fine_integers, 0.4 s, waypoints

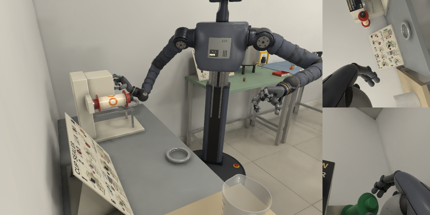R 288 -626 238, 67 -74 4, -39 -31 87, 38, tips 15 21 124, 24 74 125, 6 74 125, -10 41 66, -21 39 60. L 498 240 246, 94 -3 -35, -2 99 -12, 58, tips 15 -10 124, 24 -83 125, 7 -83 125, -10 -40 66, -21 -39 59. Base. Camera 1432 78 634, -87 -29 -40, -30 95 -2
28784,-62618,23756,16068,1685,9848,3784,1541,2077,12424,2398,7358,12501,644,7363,12518,-986,4066,6575,-2143,3890,5951,49842,23951,24561,-978,19306,-1085,5845,1474,-968,12448,2403,-8305,12510,662,-8321,12507,-986,-4022,6563,-2104,-3909,5946,0,0,0

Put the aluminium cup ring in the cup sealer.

29972,-55426,24098,16683,3751,9535,3773,1551,2068,12426,2396,7303,12476,642,7370,12515,-988,4071,6581,-2129,3870,5962,49826,23971,24565,-980,19303,-1089,5885,1465,-976,12449,2398,-8297,12508,659,-8338,12510,-990,-4008,6525,-2158,-3910,5956,-1,0,1
